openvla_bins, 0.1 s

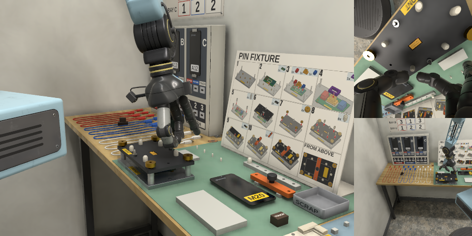R -3 66 886, 19 97 15, 27 -20 94, 14, tips 0 -20 158, 30 114 165, 0 17 160, -30 113 167. Base. Camera 350, 0 -97 -23

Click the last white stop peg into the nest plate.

140 127 131 130 115 124 24 128 128 128 128 128 128 128 128 128 128 130 126 128 128 128
